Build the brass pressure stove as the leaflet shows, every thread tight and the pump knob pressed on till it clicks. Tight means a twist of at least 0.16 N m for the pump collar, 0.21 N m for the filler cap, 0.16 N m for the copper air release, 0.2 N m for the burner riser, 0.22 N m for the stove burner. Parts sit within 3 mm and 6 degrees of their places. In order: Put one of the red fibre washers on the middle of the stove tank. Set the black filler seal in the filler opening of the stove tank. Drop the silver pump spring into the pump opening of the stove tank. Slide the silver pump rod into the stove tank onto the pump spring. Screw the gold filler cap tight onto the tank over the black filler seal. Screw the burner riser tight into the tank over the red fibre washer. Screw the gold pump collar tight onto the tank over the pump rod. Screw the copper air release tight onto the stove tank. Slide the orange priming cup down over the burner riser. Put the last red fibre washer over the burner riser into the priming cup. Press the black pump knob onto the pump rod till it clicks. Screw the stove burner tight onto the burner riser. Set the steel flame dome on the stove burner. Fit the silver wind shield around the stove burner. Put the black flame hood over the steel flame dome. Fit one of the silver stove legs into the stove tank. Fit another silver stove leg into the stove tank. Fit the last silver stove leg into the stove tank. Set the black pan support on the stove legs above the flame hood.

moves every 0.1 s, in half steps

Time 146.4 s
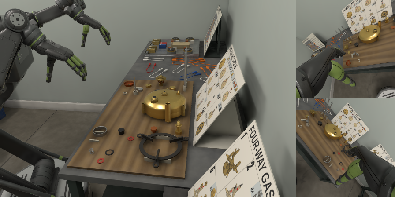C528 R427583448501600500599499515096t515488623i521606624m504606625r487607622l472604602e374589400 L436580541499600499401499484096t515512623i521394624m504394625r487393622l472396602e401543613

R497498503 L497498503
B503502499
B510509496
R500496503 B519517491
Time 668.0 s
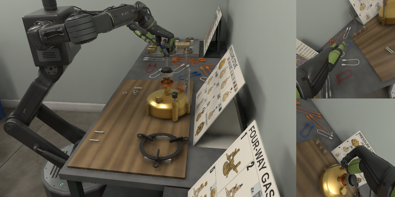C528 R516592525507599491599495515000t515540624i524550626m506555625r490543556l478542551e443546463 L486606606495600500402495519029t555396574i527356597m505347602r482355597l460377585e440572683

R495504509494500498500
R495506509494500498500
R493506507
R496508504
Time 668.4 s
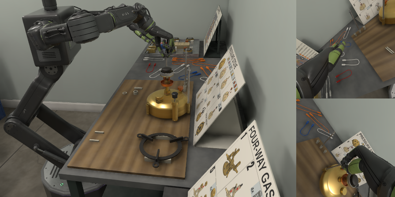C528 R516594526508599488599494515000t515540624i524550626m506555625r490543556l478542551e444546465 L486606607495600500402495519029t555396574i527356597m505347602r482355597l460377585e440572683

R497508500e502496504
R499510499
R497508500500500500500
R497508500
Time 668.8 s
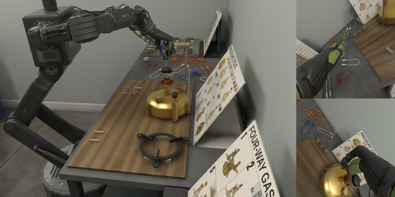C528 R515596526508599488599494515000t515540624i524550626m506554625r490543556l478542551e444546465 L486606607495600500402495519029t555396574i527356597m505347602r482355597l460377585e440572683

R497508500
R499508499
R499508499
R497508500
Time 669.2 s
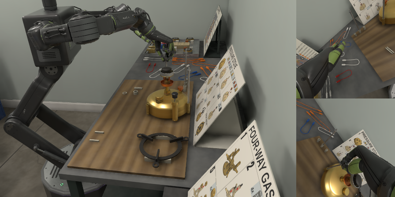C528 R516599526508599488599494515000t515540624i524550626m506554625r490543556l478542551e445547465 L486606607495600500402495519029t555396574i527356597m505347602r482355597l460377585e440572683

R497506500
hold
hold
Rt499504499i500499500m500497499
Rt501500500i500501500m500499500
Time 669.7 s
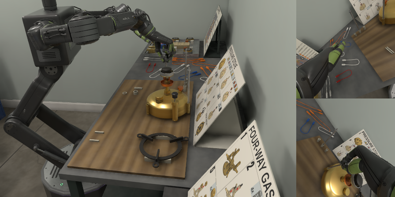C528 R515599526508599488599494515000t515540624i524550626m506554625r490543556l478542551e445547465 L486606607495600500402495519029t555396574i527356597m505347602r482355597l460377585e440572683

Rt500498500i500502500m500502500
Rt500496500i501507501m500504500
Rt500490500i501515500m500511500r500499502l500500501
Rt500480499i500525499m500521499r500498504l501498505
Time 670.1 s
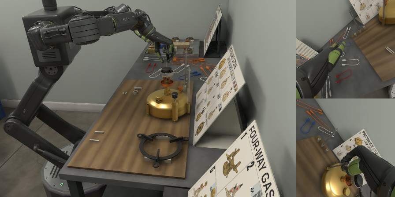C528 R516600526508599488599494515014t515531624i524559627m506563625r490542557l478542552e445548465 L486606607494600500402495519029t555396574i527356597m505347602r482355597l460377585e440572683

Rt500486500i500519498m500515500r500499503l500499503
Ri499511499m500507500r500499506l501498505
Ri500502500l501499504
Rr500499505
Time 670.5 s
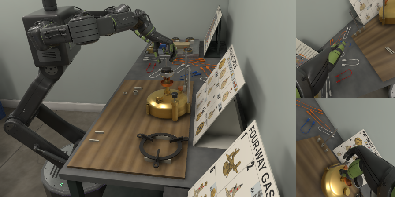C528 R515600526508599488599494515039t515520624i524573625m506574625r490541564l479539558e445548465 L486606606495600500402495519029t555396574i527356597m505347602r482355597l460377585e440572683

Rr500500502l500500502
Rr500500502l500500501
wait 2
R499484501
R499468501
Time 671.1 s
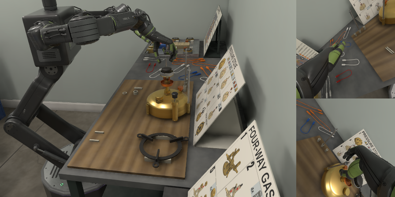C528 R516599526508599488599494515038t515520624i524573625m506574625r490540566l478539559e445547465 L486606606495600500402495519029t555396574i527356597m505347602r482355597l460377585e440572683

R502450504
R508442509501502501500
R527446532503506503500
R547458555506508502500
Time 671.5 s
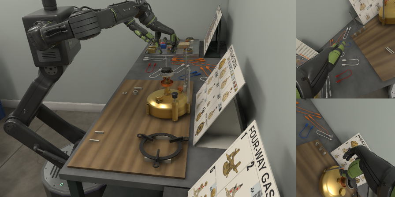C528 R518588529507599489599495513038t515520624i524573625m506574625r490540566l478539559e447543469 L486606606495600500402495519029t555396574i527356597m505347602r482355597l460377585e440572683

R559472569507510504500e549482581
R562484571509512502500e548486588
R564492570509512502500
R562498569509512502500
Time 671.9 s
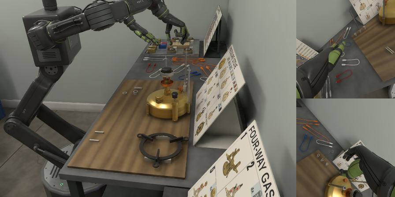C528 R532584545503600494600498505038t515520624i524573625m506574625r490540566l478539559e457540487 L486606607495600500402495519029t555396574i527356597m505347602r482355597l460377585e440572683

R556506561509512502500
R545512548507510501500
R529518531
R514520515501502499500
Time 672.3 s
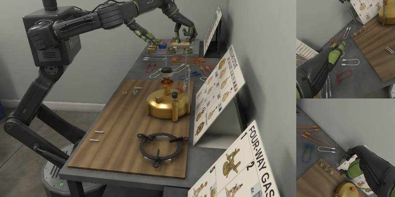C528 R542587556500600499600500498038t515520624i524573625m506574625r490540566l478539559e462544503 L486606607494600500402495519029t555396574i527356597m505347602r482355597l460377585e440572683

R503520503501502499500
R500514497
R498506496
hold
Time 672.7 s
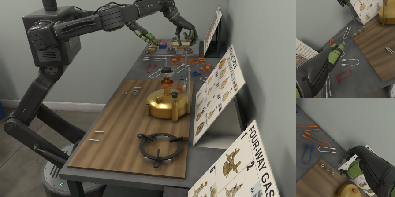C528 R543590557501600499600499497038t515520624i524573625m506574625r490540566l478539559e463546504 L486606607495600500402495519029t555396574i527356597m505347602r482355597l460377585e440572683

hold
hold
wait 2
R496498496
hold
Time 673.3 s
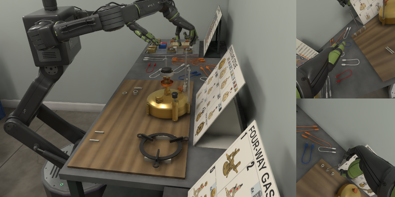C528 R543590557501600499600499497038t515520624i524573625m506574625r490540566l478539559e463546503 L486606607495600500402495519029t555396574i527356597m505347602r482355597l460377585e440572683

hold
hold
R499510499t500505500i500496500m500495500
R497524497
R496534499t500501500i500499500m500499500
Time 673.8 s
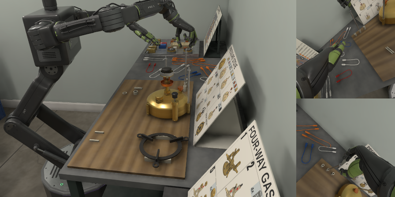C528 R542593557500600499600499497031t515524624i524570625m506570625r490540566l478539559e463547503 L486606607495600500402495519029t555396574i527356597m505347602r482355597l460377585e440572683

R497532500t500507499i499497500m500497499r500500499
R496530499t499500500i500501500m501500500r500499500
R497526497t500507498i500497499m500496499r500500499l501500499e500510497
R497520497t500499500i500501500m500501500r500500501l501500500e501506501
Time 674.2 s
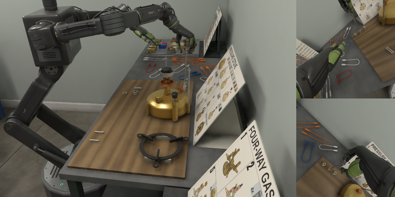C528 R542600557501600499600499497027t515527624i524569625m507568625r490540566l479539559e464550502 L486606607495600500402495519029t555396574i527356597m505347602r482355597l460377585e440572683

R499512499t501504499i500498500m500498500r500500499e502504504
R499506499t501508498i499496499m500497499r500500497l500500498
Rt501510498i499495499m500495499
Rt499494502i500501501m500502501r500500501l500500501
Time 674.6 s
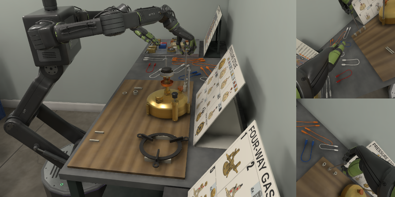C528 R543602557501600499600499497015t516535622i523565624m506565624r490540563l479539557e464550502 L486606607495600500402495519029t555396574i527356597m505347602r482355597l460377585e440572683

Rl500500502
Rt499497502i501500501m500499501
Rt500504500i501496500m500495500
Rt500506500i500495500
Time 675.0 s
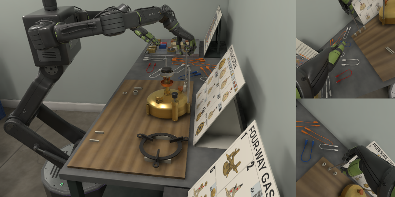C528 R543602557501600499600499497020t515530624i524565625m506565625r490540566l479539559e464550502 L486606607495600500402495519029t555396574i527356597m505347602r482355597l460377585e440572683

Rt500505500i500495500m500495500
Rt500504500i500495500m500495500
Rt500504500i500495500m500495500
Rt500505500i500495500m500495500
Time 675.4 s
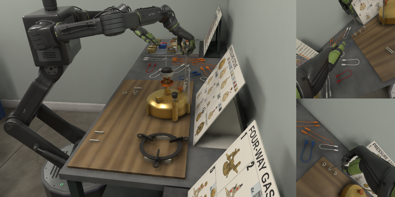C528 R543602557501600499600499497008t515536624i524559626m506558625r490540566l479539559e464550502 L486606607495600500402495519029t555396574i527356597m505347602r482355597l460377585e440572683

Ri500494500m500495500
Rt500505500i500494500m500495500
Rt500503499i499498499m500499499
Rt501508497i499498498m500498498r500500499l500500499
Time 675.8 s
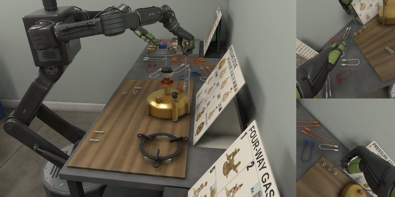C528 R543602557501600499600499497002t515537625i524555626m507555626r490540566l479539559e464550502 L486606607495600500402495519029t555396574i527356597m505347602r482355597l460377585e440572683

Rt501510496i499497498m499497498r500500497l501500497
hold
R496498499i499495499r500500497l501501497
Rt501506498i498494498m500496498r500500497
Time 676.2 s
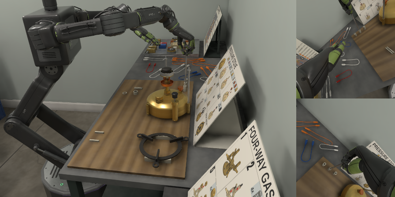C528 R542602557501600499600499497000t515541623i524556626m506554625r490540562l479539556e464550502 L486606607495600500402495519029t555396574i527356597m505347602r482355597l460377585e440572683

Rl500500498
Rm500497499r500500497l500500498
hold
Rt500506498m500498499r500501497l500501498
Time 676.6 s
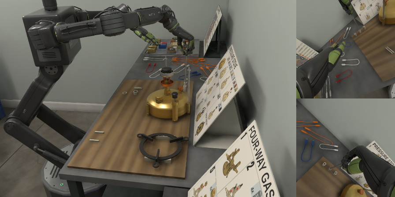C528 R542602557501600499600499497000t515541624i523555625m506553625r490540559l479540554e464551502 L486606607495600500402495519029t555396574i527356597m505347602r482355597l460377585e440572683

hold
R499488499
R499474499r500501499l500501499
R497464500
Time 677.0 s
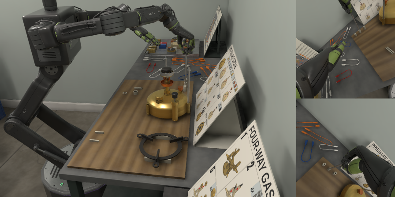C528 R543600557501600499600499497000t515541624i523555625m506554624r490541557l478541552e464550502 L486606607494600500402495519029t555396574i527356597m505347602r482355597l460377585e440572683

R496462499
R493458496r499501499l500500499
R487450494
R465448482
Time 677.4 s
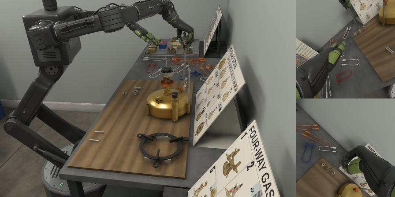C528 R542593557501600499600499497000t515541624i523555625m506554624r490542556l478542551e463546502 L486606607494600500402495519029t555396574i527356597m505347602r482355597l460377585e440572683

R436452470499500499500
R417460458496500499500e467466425
R408470453e462470423
R408478447497500500500e459478423
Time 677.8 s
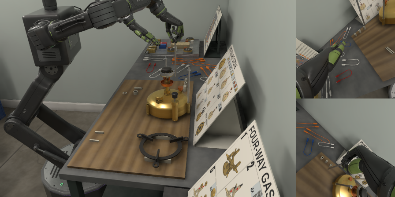C528 R526583549502600498600498497000t515541623i523555625m506554624r490542556l478542551e456539487 L486606607495600500402495519029t555396574i527356597m505347602r482355597l460377585e440572683

R410484441497500500500e455486425
R416486435494500500500
R421490430
R429490421497500500500
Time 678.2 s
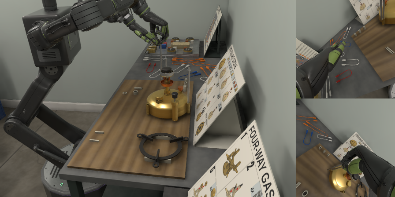C528 R508580535503600495600497497000t515541623i523555625m506554624r490542556l478542551e446537470 L486606607495600500402495519029t555396574i527356597m505347602r482355597l460377585e440572683

R437494412494500500500
R448496405494500500500
R459498402e427518435
R466500400497500500500
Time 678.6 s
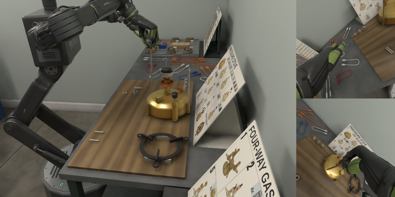C528 R497580515504600492600496497000t515541623i523554625m506554624r490542556l478542551e431541454 L486606606495600500402495519029t555396574i527356597m505347602r482355597l460377585e440572683

R473502398496500499500
R479504403496500499500
R482506415496500499500
R488510436
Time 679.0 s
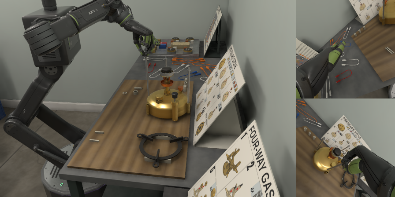C528 R493581494505599490600495498000t515541623i523554625m506554624r490542556l478542551e416548444 L486606606495600500402495519029t555396574i527356597m505347602r482355597l460377585e440572683

R494516462497500500500
R496518483
R498516496
R499510501
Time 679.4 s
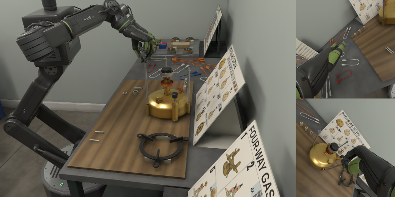C528 R492585488505599488600495498000t515541623i523554625m506554624r490542556l478542551e412552442 L486606606494600500402495519029t555396574i527356597m505347602r482355597l460377585e440572683

R497502503
hold
hold
hold
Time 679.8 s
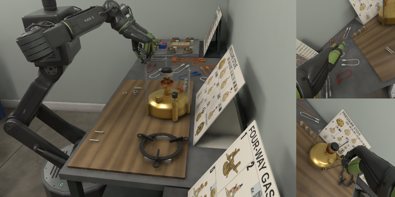C528 R492586488505599488600495498000t515541623i523554625m506554624r490542556l478542551e412552442 L486606606495600500402495519029t555396574i527356597m505347602r482355597l460377585e440572683

hold
hold
R499496504
hold
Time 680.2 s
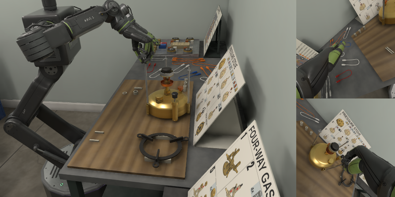C528 R492586489505599488600495498000t515541623i523554625m506554624r490542556l478542551e412552442 L486606606495600500402495519029t555396574i527356597m505347602r482355597l460377585e440572683

R499498504
hold
Rt500505498r500501500
hold
